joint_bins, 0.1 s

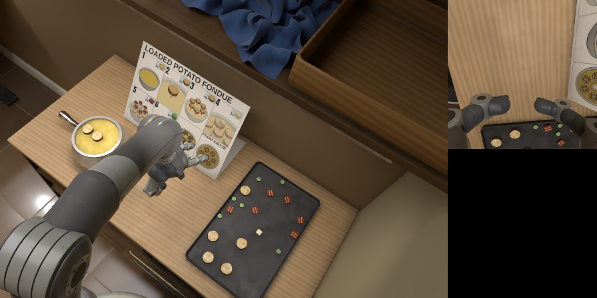R joints -29 17 4 107 -19 62 6, 497 269 930, 5 2 -100, 98 18 5, 32, tips 0 -29 158, 30 125 157, 0 27 160, -30 124 157. Torso joints 648. Base. Camera 285 -141 1923, 36 35 -87, 79 -61 8

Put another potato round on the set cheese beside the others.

136 128 125 131 131 125 121 54 128 128 128 128 128 128 128 128 128 128 128 128 128 128 128 128
